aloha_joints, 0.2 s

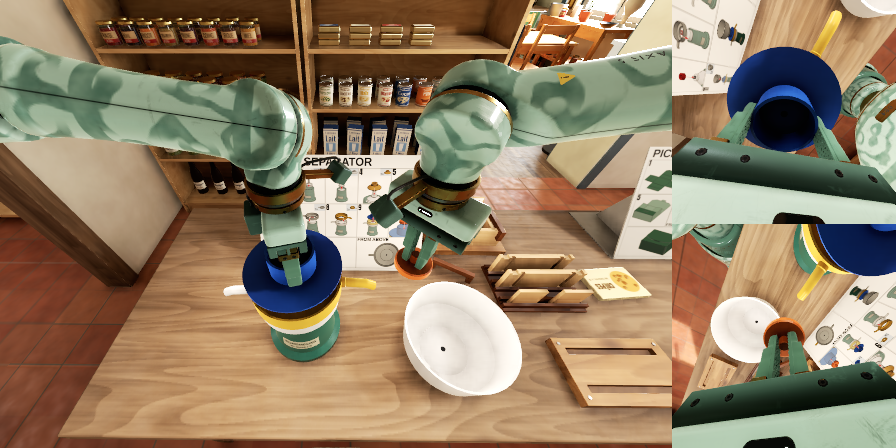R joints 124 35 -108 122 -99 92 -81, 384 -121 271, 0 0 -100, 71 71 0, 13. L joints 118 26 -103 116 133 -95 39, 393 72 258, 0 1 -100, -97 -25 -1, 75. Torso joints 322. Base. Head 0 46. Camera 153 0 579, 70 0 -72, 0 -100 0
[2.054, 0.449, -1.801, 2.017, 2.320, -1.654, 0.683, 0.68, 2.173, 0.605, -1.889, 2.125, -1.734, 1.603, -1.411, 0.11, 0.322, 0.000, 0.000, 0.000, 0.001, 0.801]

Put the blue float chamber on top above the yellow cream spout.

[2.052, 0.444, -1.803, 2.033, 2.315, -1.645, 0.698, 0.59, 2.173, 0.605, -1.889, 2.125, -1.734, 1.603, -1.410, 0.00, 0.322, 0.000, 0.000, 0.000, 0.001, 0.801]
